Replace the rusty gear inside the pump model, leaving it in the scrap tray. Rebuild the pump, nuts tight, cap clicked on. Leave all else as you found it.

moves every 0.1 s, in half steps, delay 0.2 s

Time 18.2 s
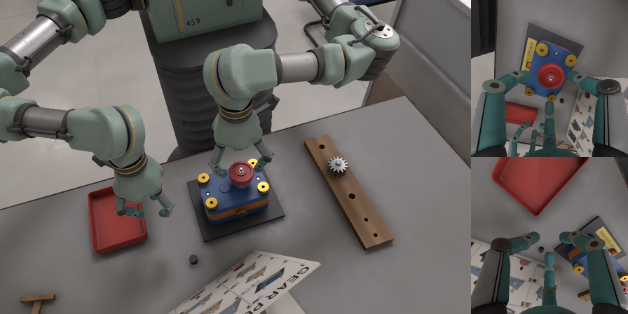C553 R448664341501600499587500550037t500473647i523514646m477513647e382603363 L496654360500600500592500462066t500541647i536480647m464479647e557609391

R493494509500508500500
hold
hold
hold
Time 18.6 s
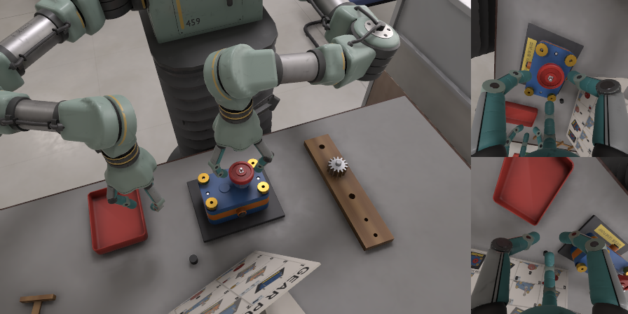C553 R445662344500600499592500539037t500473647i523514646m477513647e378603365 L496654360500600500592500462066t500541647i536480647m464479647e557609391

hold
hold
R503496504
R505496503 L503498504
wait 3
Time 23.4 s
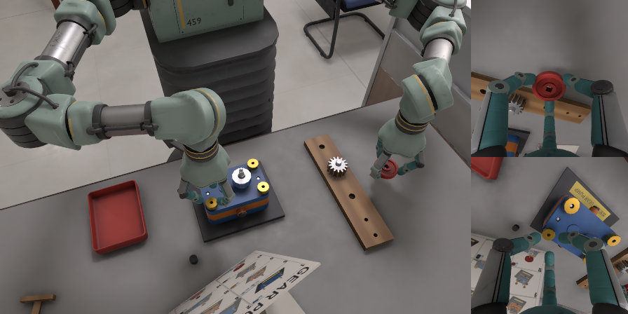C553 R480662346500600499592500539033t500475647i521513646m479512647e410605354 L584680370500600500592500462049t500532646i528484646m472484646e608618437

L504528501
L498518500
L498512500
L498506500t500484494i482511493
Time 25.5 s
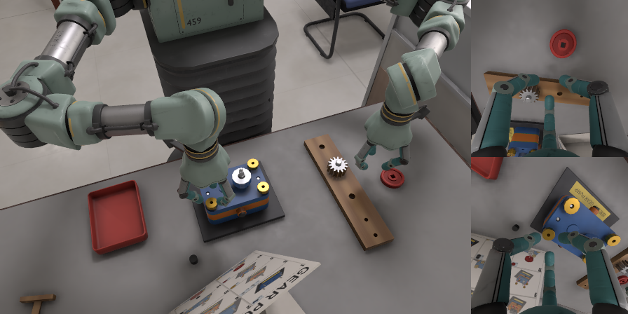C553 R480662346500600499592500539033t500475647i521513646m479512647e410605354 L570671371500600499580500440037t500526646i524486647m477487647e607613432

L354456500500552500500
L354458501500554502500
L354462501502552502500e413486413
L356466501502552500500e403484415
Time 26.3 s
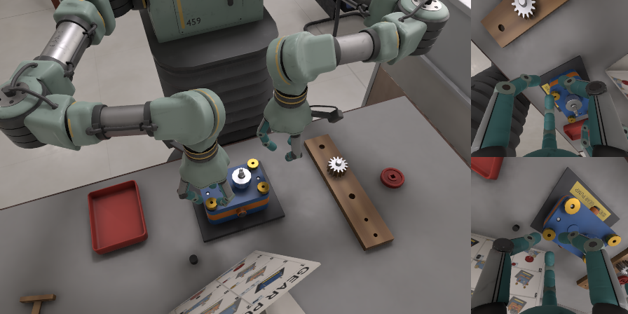C553 R480663346500600499592500539033t500475647i521513646m479512647e410605354 L517656371500600500527500404034t500525646i522487647m479488647e580605402

L468538503
L488534502498504502500
L500522502
hold
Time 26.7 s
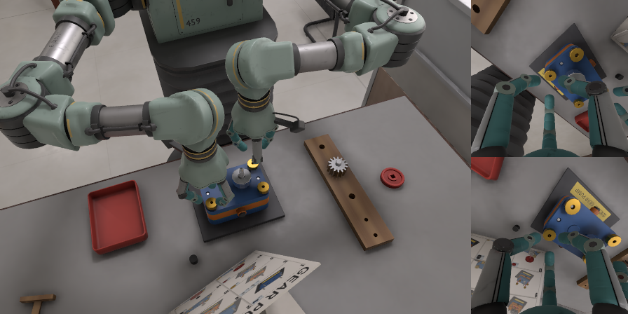C553 R479662346500600499592500539033t500475647i521513646m479512647e410605354 L503659371500600501509501400034t500525646i522487647m479488647e569606395

hold
hold
hold
hold
R500514502 L500514502
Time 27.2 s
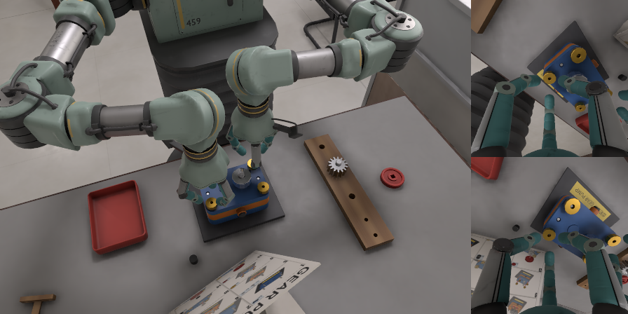C553 R480662346500600499592500539033t500475647i521513646m479512647e410605354 L503662371499600500509500400034t500525646i522487647m479488647e569608396

R500528502 L500530502500502498500
R498540502 L500540502
R500536502t500501500i500499500m501499500 L498536502i499501500
R500530502t500505498i495497498m505497498 L498530502t500496499i494504498m506503498
R500522502t500501500i500499500m501500500 L498522502t500498500i499501500m501501500
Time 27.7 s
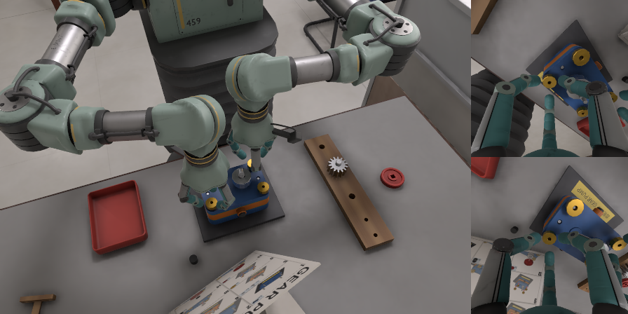C553 R480667346500600499592500539033t500475647i521513646m479512647e410607354 L503667371500600500508500400034t500525646i522487647m479488647e569611396

Ri499500500m500500501 L500512502t500494498i492504497m507504497
Ri501501501m499501501 Lt500501501i502499501m498499501
Lm498499501
Ri501501501m498501501 Li503498501
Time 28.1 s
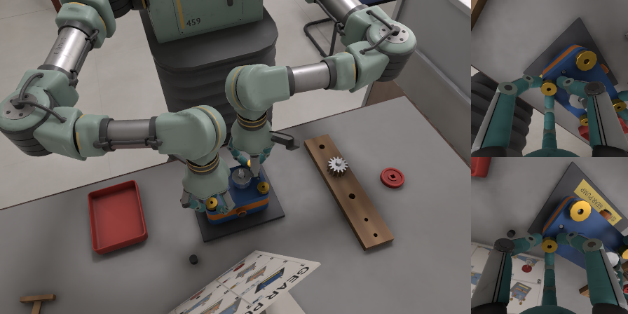C553 R480672346500600499592500539028t500477646i519511646m481511646e410611355 L503672371500600500508500400027t500522646i518490646m482489646e568614396

Lt500504501m497498501
Lt500504502m497498502
L502498502t500505502
R500498502t500504500i498499501m502498501 L502496502t500499502i496502500m501500502
R500496502500498500500t500505500i497498501m503498501 Lt500497499i495503498m504502499
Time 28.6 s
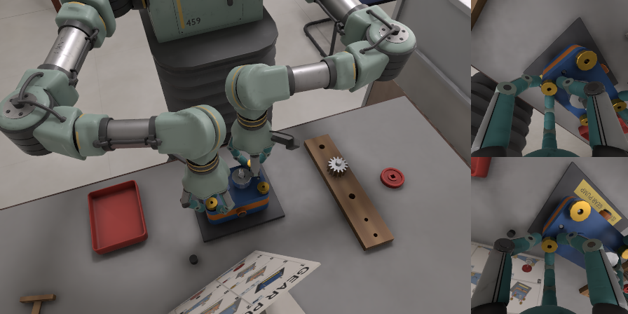C553 R479672346500600499592500539029t500477647i519511646m481511646e410611355 L503672371500600500508500400028t500521646i520488647m481489646e568614396

R500498502500490500500t500503500i499499500m501499500 L500498502500492500500t500486494i483510492m516509492
R500498502500452500500t500506497i492496496m508495496 L501498504500454500500t500478489i474515484m526515483
R501498504500410500500t500513494i484491491m517491491 L500496502500410500500t500480490i475514484m525515483
R501498504500382500500t500518490i478486486m524487485 L501496504500380500500t500482491i477513485m523513485
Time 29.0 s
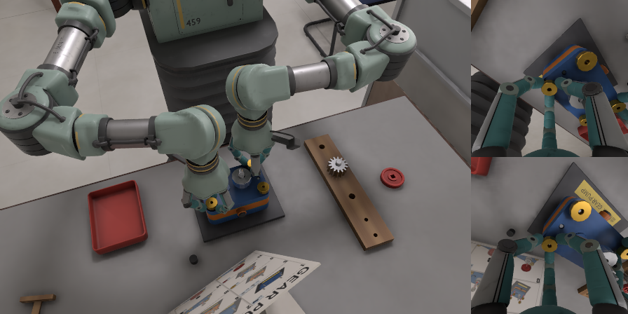C553 R480671346500600500590500543024t500480647i518510647m483510647e410610355 L503672371500600500512500401021t500518645i516491645m484490646e568614396

R499496504500380500500t500514493i482488489m520490489 L501496504500378500500t500487494i482510490m518510490e491544506
R499496504500416500500t500504498i494496497m506498497 L501496504500416500500t500496498i494504497m506503497
R499496504500468500500t500498501i502501501m499502501 L501496504500468500500t500501500i501500500m499500500
R499496504500536500500t500497500i503501500m498503500 L501496504500536498500t500502500i502499500m498499500
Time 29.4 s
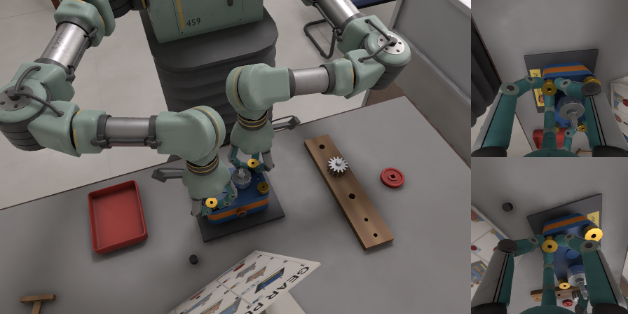C553 R480672346501600500542500591020t500482645i515510645m484507646e410606354 L503672371500600500573500432020t500518646i516491645m484491646e568620397

R500496502500588500500t500497500i503501500m498502500 L501496504500590498500
R500498502500620502500 L500498502500620500500
R500498502500622502500t500499501i498498501m503500501 L500498502500622500500t500502501i498501501m499499501
R500498502500584500500t500507498i491494497m510495496 L500498502500584502500t500493497i491505496m509505496
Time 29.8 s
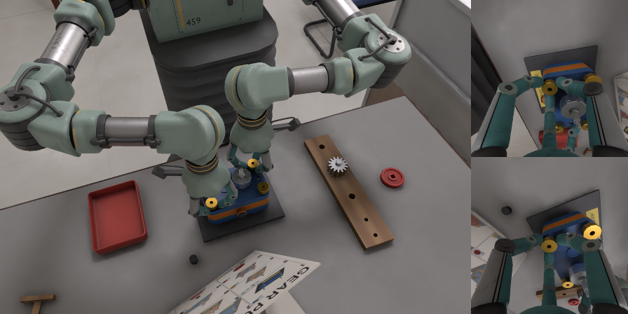C553 R479671346501600500563500577026t500478646i518511646m481510646e409606354 L503671371501600500553500415025t500520646i518490646m482490646e567619397

R500498502498532500500t500516493i481488489m520489488 L500496502500532500500t500484493i481511489m520511489
R500498502498464500500t500522488i474485481m527484480 L500498502500464500500t500477488i473515481m528515481e498522502
R500496502500412500500t500517491i478487485m523485484 L500496502500410500500t500484492i481511488m520510488
R500494502500380500500t500519490i477486484m525485483 L501496504500380500500t500487494i482510490m518509490
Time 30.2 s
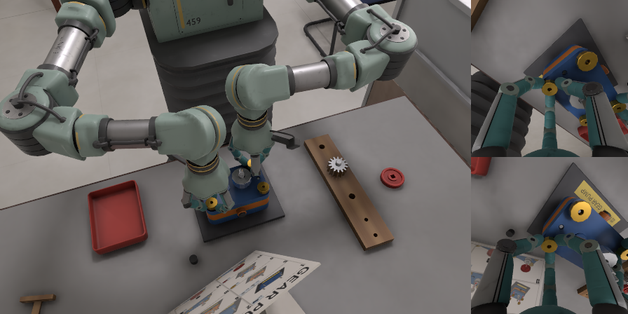C553 R480672346500600500591500543020t500482645i515509645m485510645e410610355 L503672371500600500512500401020t500518645i515491645m484492645e568613396

R500494502500378500500t500514493i483489489m519488488 L501496504500378500500t500490495i486508492m513507493
R500494502498416500500t500505498i494496497m507496497 L501496504500416500500t500496499i495503498m505503498
R500494502500466500500t500499500i501500500m500501500 L501496504500468500500t500501500i500499500m499500500
R500496502500536500500t500498500i501500500m499501500 L500496502500536500500t500501500i501499500m499499500
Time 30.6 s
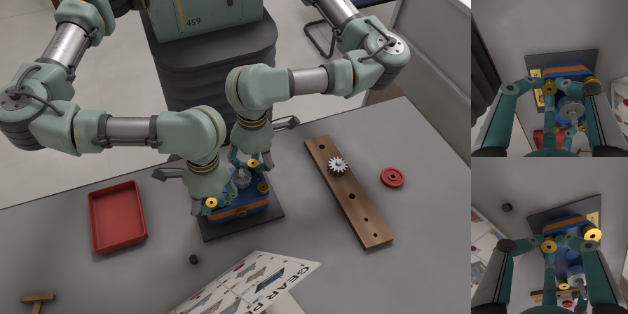C553 R479672346500600500542500591019t500482645i514510645m485509645e410606354 L503671371500600500573500432020t500518645i516491645m484492645e567620397

R500496502500588500500 L500498502500588500500
R500498502500620500500 L500498502500620500500
R500498502500622500500t500501500i498498499m503497499 L500498502500622500500t500501500i501500500m500499500e503466495
R500498502500584500500t500510496i487492493m513491493 L500496502500584500500t500492497i490507495m510505495
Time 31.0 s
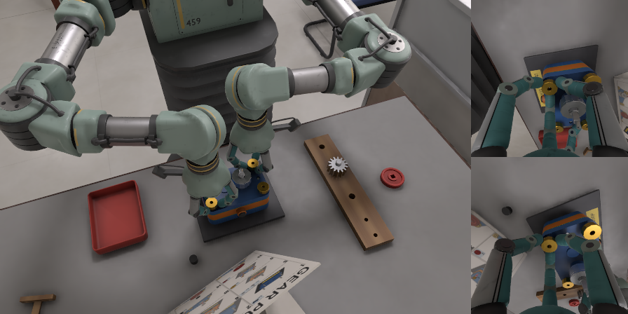C553 R479671346500600500564500577024t500479645i517510645m483511646e410606354 L503671371500600500553500415024t500520646i517489646m482491646e567619397

R500498502500532500500t500518492i477487486m523485486 L500498502500532500500t500483492i479512488m520511488
R500498502500464500500t500517491i477487485m522485485 L500498502498464500500t500478489i474516483m527515483
R498496502498412500500t500518491i476487485m523485485 L501496504498412500500m526513483
R498496502498380500500t500512494i484490491m516489490 L501496504500380500500
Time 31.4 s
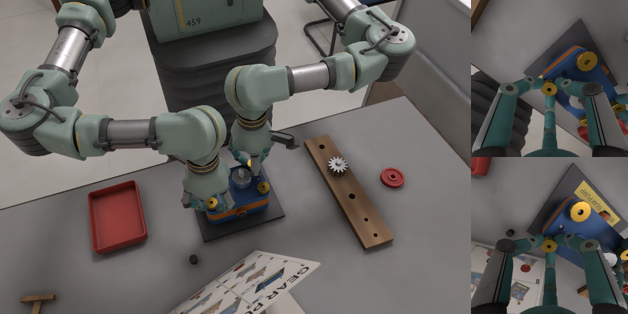C553 R480672346500600500590500543019t500482645i515509645m486510645e410610355 L503671371501600500512500401020t500518645i515490645m484492645e568614396

R500496502500378500500t500514493i482488489m519487488 L503496504500378500500m525512484
R500496500500414500500t500516491i479486486m521486485 L501496504500414500500
R500496500500458500500t500519490i476485484m524484483 L501496504
hold
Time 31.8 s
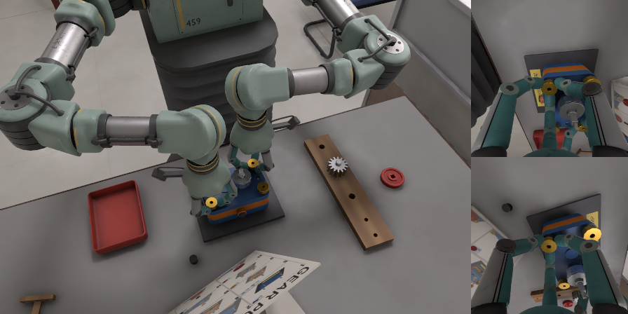C553 R479672346500600500542500591019t500482645i515509645m486510645e410606354 L503671371500600500573500432019t500518645i515491645m485492645e567620397

hold
Ri477485484
Rt500514493i482488489m518488488 Lt500485492i480511488m519510488
Rt500505498i493496497m507496497 Lt500495498i493504497m507504497
R500496502500508500500t500499500i501500500m499500500 L501496504500508500500t500501500i501500500m499500500
R500496502500546500500t500499500i501500500m499500500 L501496504500546500500t500502500i501499500m499499500
R500498502500590500500 L500498502500590500500
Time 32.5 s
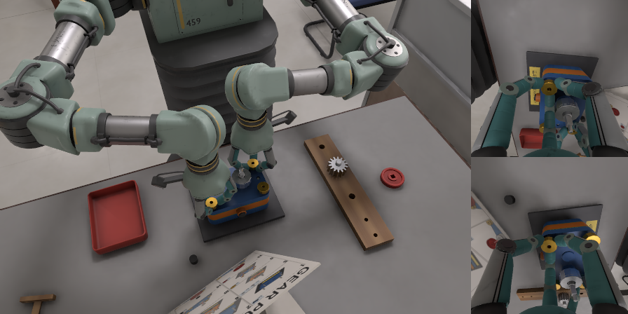C553 R479671346500600500533500595020t500482645i515509645m485510645e410604354 L503671371501600500579499439020t500518645i516491645m485492645e567621397

R500498502500620500500 L500498502500620500500e503468495
R500498502500622500500t500499501m500497500 L502498502500622500500t500498501i503499501m498497501
R501498504500584500500t500505498i491496496m508494496 L500498502500584500500t500497499i496504499m504502499
R500498502498532500500t500511496i485492492m514490492 L500496502500532500500t500491496i489508495m511506495
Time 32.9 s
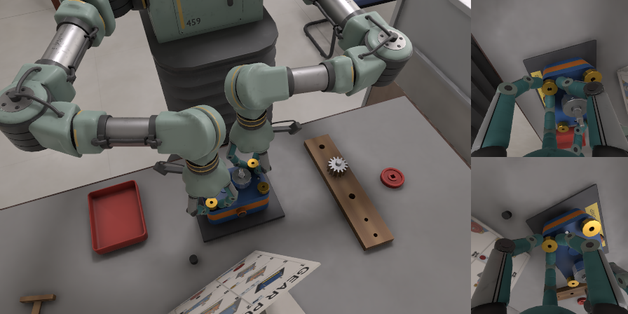C553 R479671346500600500571500570024t500480645i517510646m484512646e410608354 L503671371501600500544500410025t500521646i517489645m483491645e568617396

R500498502498464500500t500510496 L500498502500464502500t500487493i482510490m518510490
R500496502498410500500t500506498i489495495m510493495 L500496502500410502500t500493497i490506495m511505495
R500496502500380500500t500507497i488494494m511493494 L500496502500380500500i490505495
R500496502500378500500t500506498i491495496m509494496 L501496504500378500500t500495498i492504497m507504497
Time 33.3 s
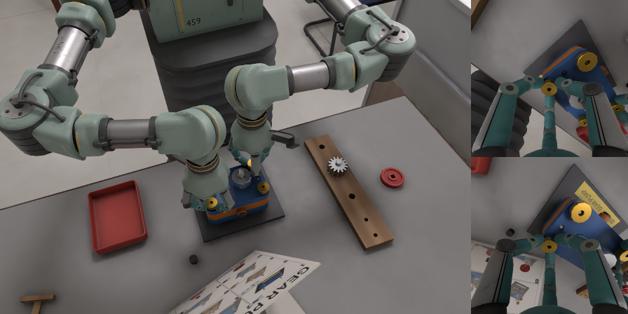C553 R479672346500600500588500547020t500482645i516509645m485510645e410610355 L503671371500600500517500401021t500518645i516491645m484491645e568614396

R500496500500416500500t500502499i497498499m504498499 L501496504500416500500t500498499i497501499m503502499
R500496502500468500500t500499500i501500500m500501500 L501496504500468500500t500500499i500499500m499500500
R502498502500536500500i501500500m500501500 L500498502500536500500t500500499i501499500
R500498502500588500500m500500499 L500498502500588500500e501476496
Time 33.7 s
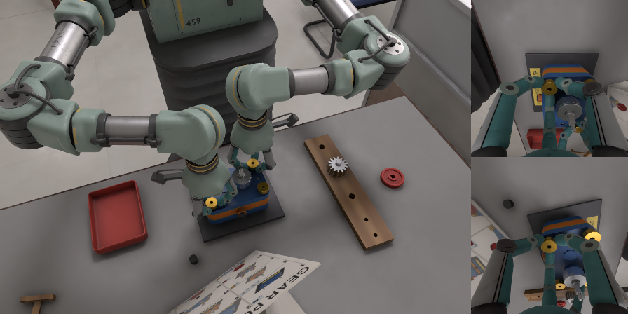C553 R479671346500600500537500593021t500481645i516509645m484510646e410605354 L503671371500600500577500436022t500519645i517491645m484491645e567621397

R500498502500620500500 L500498502500620500500
R500498502500622500500t500499501i499500500m500498500 L501496504500622500500t500502501m501499500
R501498504500584500500t500505498i493497497m507495497 L500496502498584500500t500497500i493504498m506502498
R501498504500532500500t500511496i486493493m514491493 L501496504498532500500t500492497i487508494m513506494
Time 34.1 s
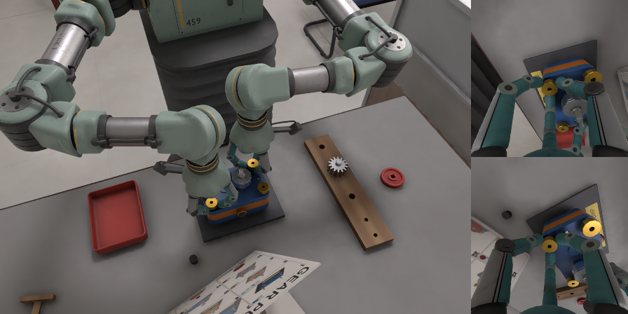C553 R479671346500600500571500570024t500480645i518510646m483511645e410607354 L503671371500600500544500410024t500520645i518489646m482491645e568617396

R500496502500464500500i485492493m514491493 L502498502500464500500t500487495i483510491m517509491
R500496502500410500500t500507497i489495495m511493495 L502498502500412500500t500493497i489506494m511505495
R500496502498380500500 L500498502500380500500
R500496502498378500500t500505498i492496497m509495496 L500498502500378500500t500495498i491505496m508504496e493546505
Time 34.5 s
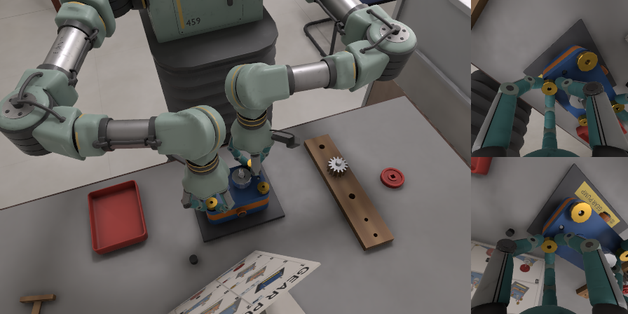C553 R479672346500600500588500547020t500482645i516508645m484509645e410610355 L503671371500600500517500401021t500519645i516491645m484492645e568614396

R500496502500416500500t500502500i497498499m503498499 L501498504500416500500t500498499i497502499m503502499
R502496502500468500500t500499500i501500500m500501500 L501498504500468500500t500501500i501500500m499500500
R502498502500536500500t500499500m499501500 L501498504500536500500t500501500i501499500m499499500
R500498502500588500500 L500498502500588500500
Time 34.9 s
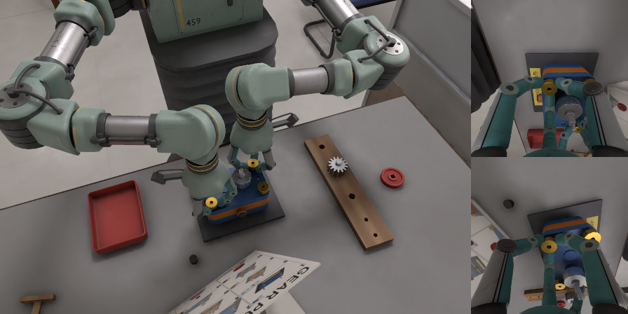C553 R479671346500600500537500593021t500481646i516509646m483509646e410605354 L503671371500600500577500436021t500519645i516491646m484492645e567621397

R500498502500620500500 L502498502500620500500
R500498502500622500500t500502501i501502501m499500501 L502496502500622500500t500498501i501499501m499498501
R501498504500584500500t500503499i494498498m505497498 L500496502500584500500t500499500i497502499m503500500
R501498504500532500500t500509496i487494494m512493494 L500496502500532500500t500493497i490507495m510505496
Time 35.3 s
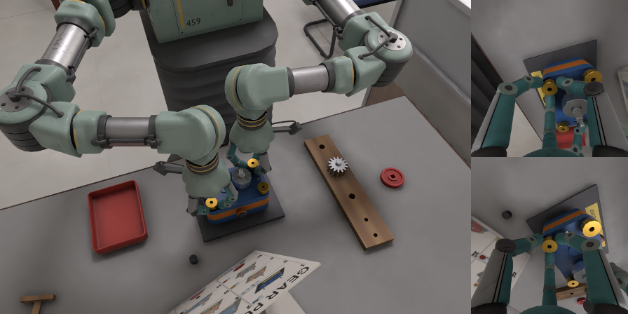C553 R479671346500600500571500570025t500480646i518509646m482511646e410607354 L503671371500600500544500410025t500521645i518489646m482491645e568617396

R501496504500464500500t500513493i481490490m518490490 L501498504500464500500t500488494i483510491m517509491
R500496502500412500500t500508496i489495494m511494494 L501498504498410500500t500492496i489507494m511506494e497536505
R500494502498380500500i490495495m511494495 L500498502498378500500t500493497m509505495
R502496502498378500500t500505498i493496497m508496497 L500496502500378500500t500495498i492504497m507504497
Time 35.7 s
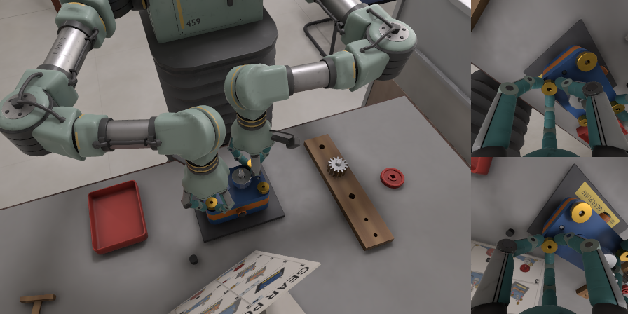C553 R479672346500600500588500547020t500482645i516508645m484509645e410610355 L503671371501600500517500401021t500519645i516491645m484491645e568613396

R502496502500416500500t500502499i497498499m503498499 L500496502500416500500t500498499i497501499m503501499
R502496502500468500500t500499500i501500500m499500500 L501496504500468500500t500501500i500499500m499500500
R500496502500536500500t500499500i501501500m499501500 L501498504500536500500i501499500m499499500
R500496502500588500500 L501498504500590500500
